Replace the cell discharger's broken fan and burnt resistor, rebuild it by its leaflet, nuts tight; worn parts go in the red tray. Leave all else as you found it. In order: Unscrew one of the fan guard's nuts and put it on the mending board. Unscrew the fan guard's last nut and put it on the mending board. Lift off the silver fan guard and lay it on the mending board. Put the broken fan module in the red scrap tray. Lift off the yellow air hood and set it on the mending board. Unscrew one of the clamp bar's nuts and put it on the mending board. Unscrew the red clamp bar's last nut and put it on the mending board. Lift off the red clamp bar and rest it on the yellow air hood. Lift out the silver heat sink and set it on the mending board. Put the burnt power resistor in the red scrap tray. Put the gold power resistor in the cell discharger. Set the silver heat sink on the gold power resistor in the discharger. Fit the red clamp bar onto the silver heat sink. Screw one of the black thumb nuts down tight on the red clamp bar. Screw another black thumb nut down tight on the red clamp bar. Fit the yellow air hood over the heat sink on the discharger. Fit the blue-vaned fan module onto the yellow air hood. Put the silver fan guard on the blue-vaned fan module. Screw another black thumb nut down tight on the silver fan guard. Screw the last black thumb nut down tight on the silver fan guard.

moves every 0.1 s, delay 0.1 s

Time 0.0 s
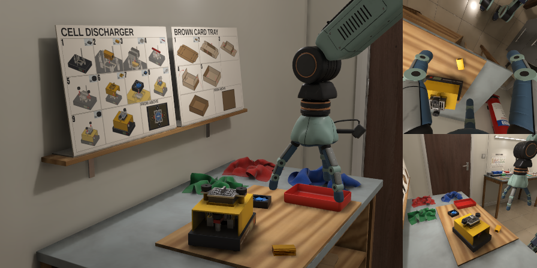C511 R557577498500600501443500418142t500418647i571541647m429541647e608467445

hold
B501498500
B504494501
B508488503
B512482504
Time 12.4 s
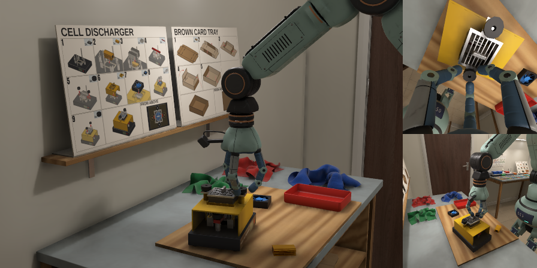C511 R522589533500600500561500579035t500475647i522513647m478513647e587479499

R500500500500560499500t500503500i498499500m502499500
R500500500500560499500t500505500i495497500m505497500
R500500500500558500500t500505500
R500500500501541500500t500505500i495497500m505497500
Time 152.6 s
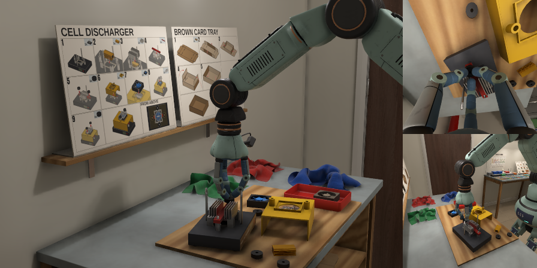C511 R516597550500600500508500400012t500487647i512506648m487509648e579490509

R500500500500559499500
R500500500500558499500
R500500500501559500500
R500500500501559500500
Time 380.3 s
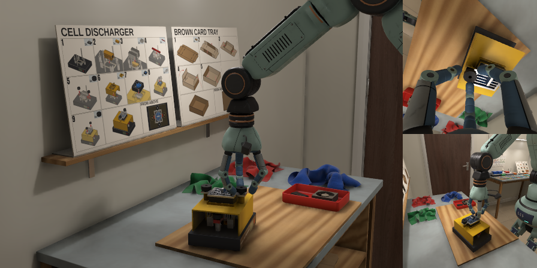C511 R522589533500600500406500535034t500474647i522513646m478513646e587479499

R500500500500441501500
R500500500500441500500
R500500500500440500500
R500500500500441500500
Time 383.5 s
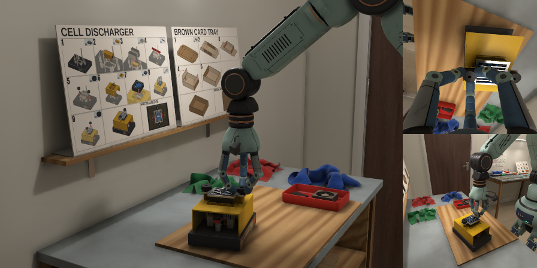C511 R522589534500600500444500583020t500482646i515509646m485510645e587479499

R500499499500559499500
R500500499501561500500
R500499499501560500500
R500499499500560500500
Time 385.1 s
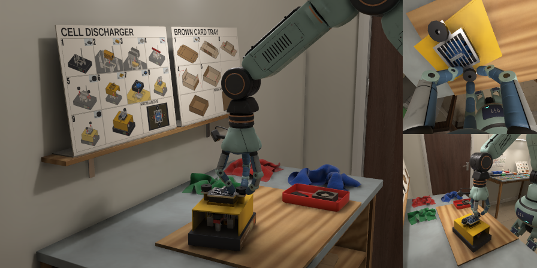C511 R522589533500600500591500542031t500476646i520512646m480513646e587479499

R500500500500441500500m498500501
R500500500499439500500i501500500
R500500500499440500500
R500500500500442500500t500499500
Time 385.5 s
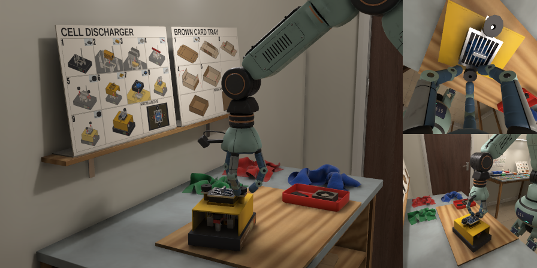C511 R522589533500600500534500594034t500475646i522513647m478512647e587479499

R500500500500440501500
R500500500499440501500
R500500500500441500500
R500500500500440500500
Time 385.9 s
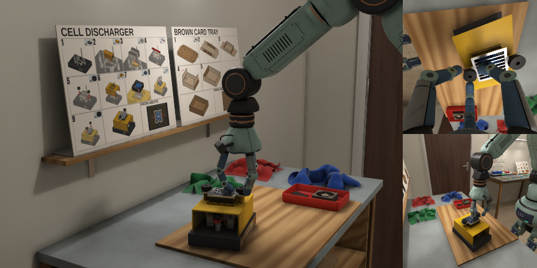C511 R522589533500600500450500586035t500474646i522513647m478512647e587479499

R500500500500441500500
R500500500500441500500
R500500500500440500500
R500500500499440500500
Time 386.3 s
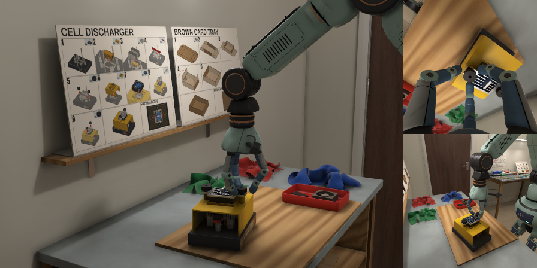C511 R522589533500600500401500515035t500474646i522513647m478512647e587479499

R500500500499441500500
R500500500500440500500
R500500500500441501500
R500500500500440501500
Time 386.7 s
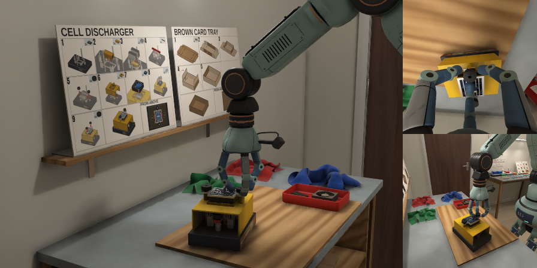C511 R522589533500600500426500432035t500474646i522513647m478512647e587479499

R500500500500439500500
R500500500500440500500
R500500500500441500500t500504500i496498500m504498500
R500500500500440500500
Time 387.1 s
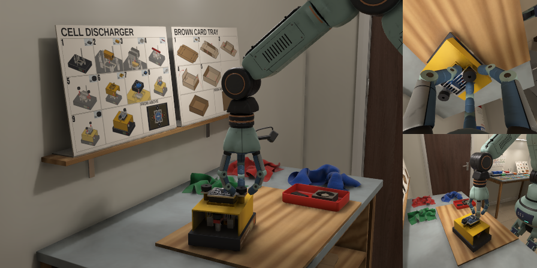C511 R522589533500600500507500400035t500474646i522513647m478512647e587479499

R500500500500443500500t500504500i496498500m504497500
R500500500500465500500t500504500i496497500m505497500
R500500500500487500500t500504500i496498500
Rt500504500i497498500
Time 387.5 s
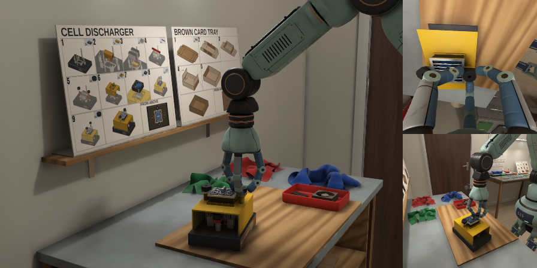C511 R522589533500600500572500431025t500479646i518510647m483510647e586479499

Rt500504498i493496496m507496496
R500500500500505500500t500510495i486492492m514492492
R500500500500525500500t500514492i481489488m519489488
R500500500500547500500i482490489
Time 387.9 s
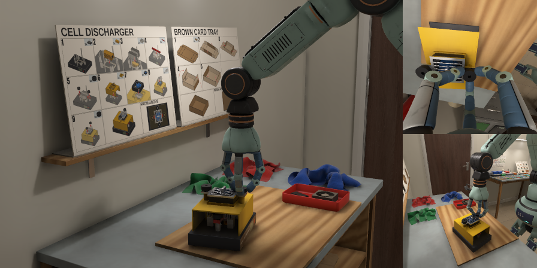C511 R522589533501600500572500431021t500481646i516509646m484509646e586479499

R500500500500557500500t500513494i482491490
R500499500500559500500
R500499501500560500500
R500500501500560500500m517489490
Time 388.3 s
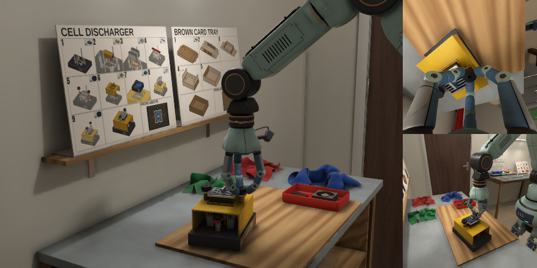C511 R522589533500600500502500400020t500481645i516508646m485509646e587479499

R500500500500560499500
R500499500500560499500
R500499500501559499500
R500499500501560500500
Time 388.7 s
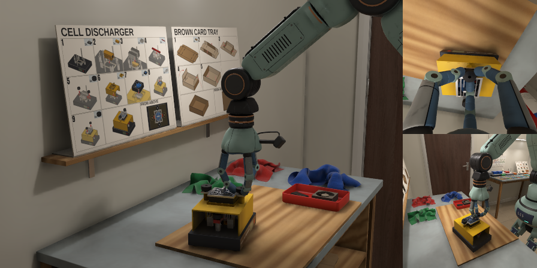C511 R522589533500600500424500436020t500482645i516508646m485509646e586479499

R501500500500559500500
R501500500500559500500
R501499500500560499500i482492490m516488489
R501499500500559499500
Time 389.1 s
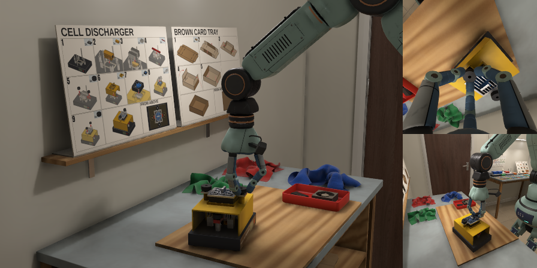C511 R522589533500600500404500529020t500482646i516508646m485509646e586479499

R501500500500560500500
R501499500500560500500
R501499500500559500500
R500500500500560499500
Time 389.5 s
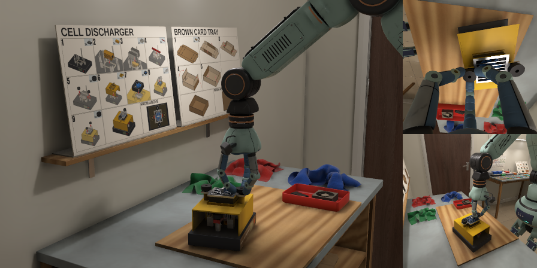C511 R522589534500600500463500593020t500482646i516509646m485509646e586479499

R500499499500560499500
R500499499501560500500
R501499499501559500500
R500499499500559500500
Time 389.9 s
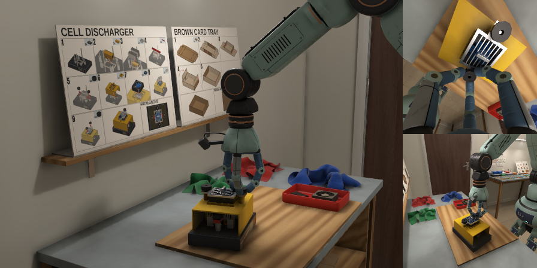C511 R522589534500600500540500592020t500482646i516509646m485509646e586479499

R500500500500559499500
R500499500500560499500t500509496i486494493m513490493
R500499499501560500500t500503499i495498498m505497498
R500499499501556500500t500499500i501501500m499501500
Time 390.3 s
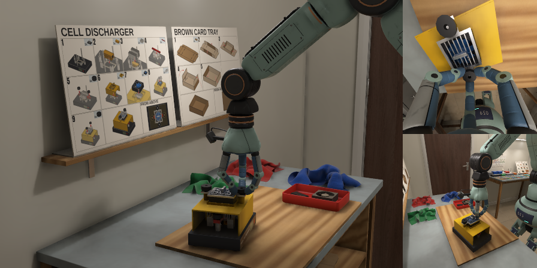C511 R522589534500600500596500527020t500482646i516509646m485509646e586479499

R500500499500536500500t500497500i503501500m498502500
R500500500500509500500t500496500i503502500m496502500
R500500500500477500500
R500500500500453500500i502502500m497501500
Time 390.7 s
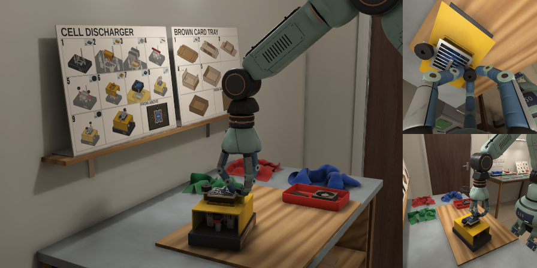C511 R522589533500600500598500480028t500478646i519511646m482511646e587479499

R500500500500442500500t500499500i502501500m497501500
R500500500500441500500t500498500i502501500
R500500500499441500500
R500500500499440500500
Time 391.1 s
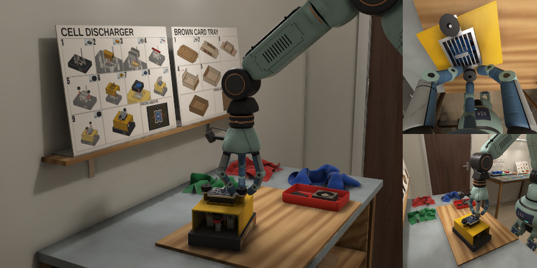C511 R522589533500600500580500560033t500476646i521512646m479512646e586479499

R500500501500440501500
R500500500500441501500
R500500500500440500500
R500500500499441500500
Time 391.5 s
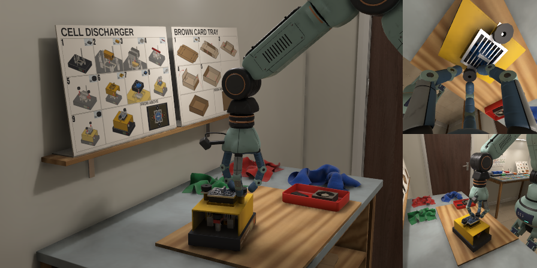C511 R522589533500600500513500599034t500475646i522512646m478512646e587479499

R500500500499440500500
R500500500500440500500
R500500500500441500500
R500500500500440500500
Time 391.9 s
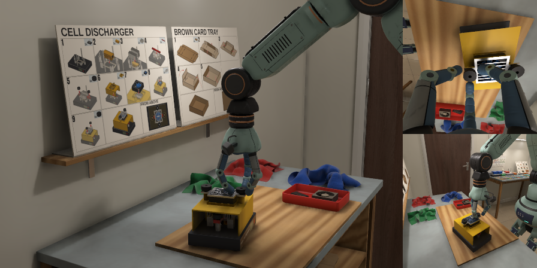C511 R522589533500600500423500564034t500475646i522512646m478512646e586479499

R500500500499441500500
R500500500499439500500
R500500500500440501500
R500500500500440501500
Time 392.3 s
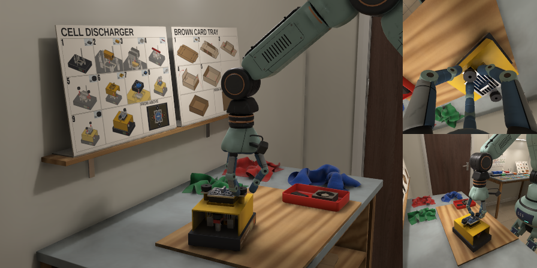C511 R522589533500600500402500481034t500475646i522512646m478512646e587479499

R500500500500441500500
R500500500500440500500
R500500500500440500500
R500500500500441500500
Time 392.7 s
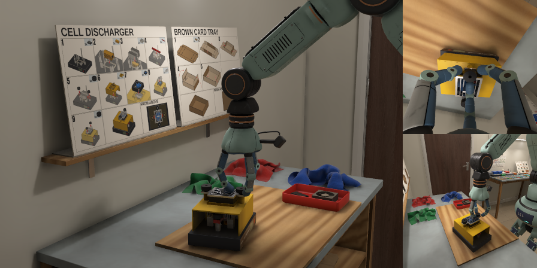C511 R522589533500600500444500417034t500475646i522512646m478512646e587479499

R500500500499441500500
R500500500499441500500t500504500i496498500m504498500
R500500500500440501500
R500500500500444501500m504498500
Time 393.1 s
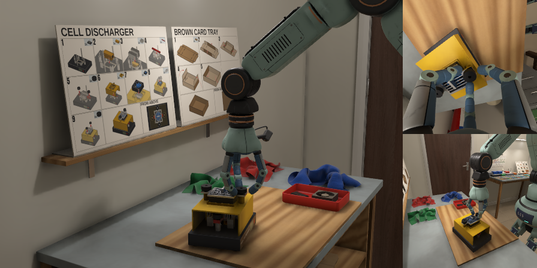C511 R522589533500600500539499408031t500477646i520512646m480512646e586479499

R500500500500465500500t500504500i496498500m504498500
Ri496498500m504498500
Rt500499500i499499500m501499500
Rt500503498i495497497m506496497
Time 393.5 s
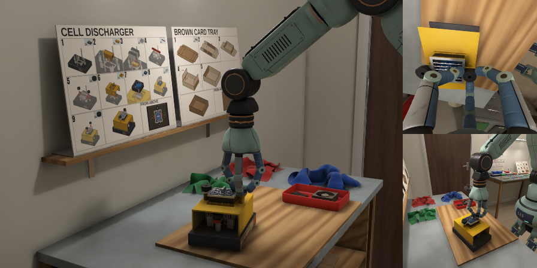C511 R522589534500600500574500432023t500480646i517510647m483510647e586479499

R500500500500504500500t500509496i489494494m512493493
R500500500500522500500t500513494i484491491m517491490
R500500500500541500500i485492492m516491491
R500499500500550500500t500510496i486494493m513491493
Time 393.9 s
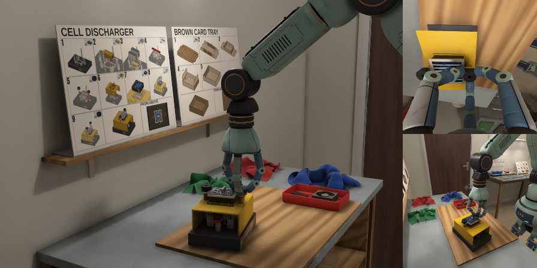C511 R522589533500600500564500423021t500481645i516508646m485510646e586479499

R500499500500552500500t500511496i484494492m514489492
R500499500501553500500t500512494i482493490m516488490
R500499500501552499500t500512494
R500500500500552499500
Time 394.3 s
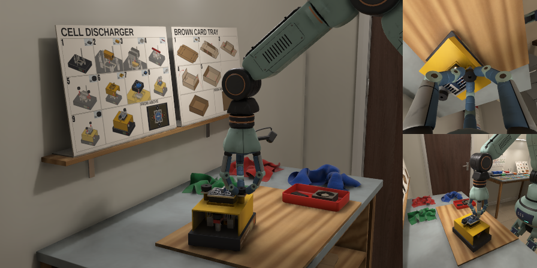C511 R522589533500600500492500400020t500482646i516508646m485510646e587479499

R500499500500552500500i483493491
R500499500500552500500
R500499500500552500500
R500499500500553500500
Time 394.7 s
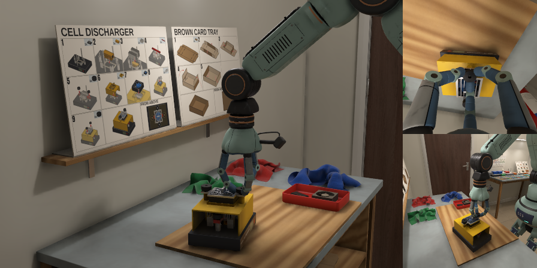C511 R522589533500600500424500435020t500482645i516508645m485510646e586479499

R500499500500553500500
R500499500500552499500i482494491m516487490
R500499500500552499500t500507497i487498495m510490494
R500499500500552500500t500509496i485497493m512489492
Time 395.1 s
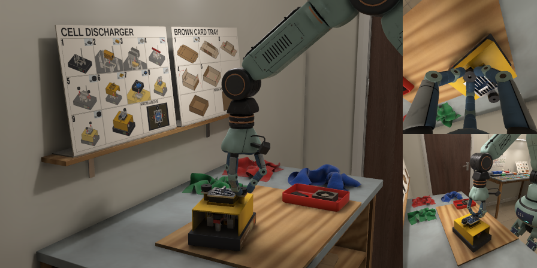C511 R522590533500600500401500517020t500482645i516508645m485510646e586479499

R500499500501553500500t500508496i486497494m511490493
R500499500500554500500
R501499500500552500500t500508497i487497495m511491494
R501499500500546500500
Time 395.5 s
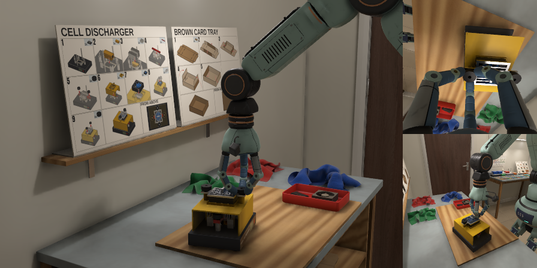C511 R522590533500600500434500575020t500481645i515508646m484509646e586479499

R501499500500537500500t500509496i485496493m512489493
R501499500500534499500t500508497i487497494m511490494
R500499500500534499500t500508496i486497493m511489493
R500500500500534500500t500510495i484496492m513488492
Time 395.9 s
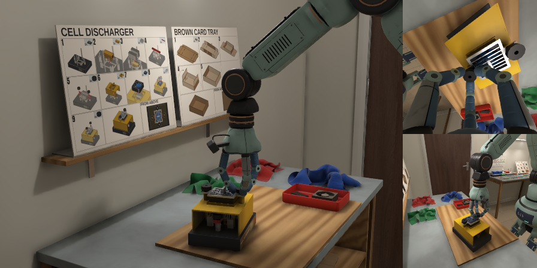C511 R522589533500600500489500599021t500481646i516508646m485510646e586479499

R501499500501534500500t500509496i486497494m511489493
R501499500501534500500
R500499500500533500500t500510495i484497492m513488491
R501499500500534500500t500511494i482496491m515487490
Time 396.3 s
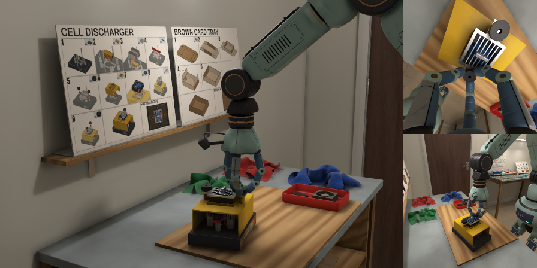C511 R522590534500600500539500592020t500481646i516508646m485510646e586479499

R500499500500534500500t500512494i481495490
R500499499500534500500i481496491m515487490
R500499499500533500500m515486490
R500499499500534500500
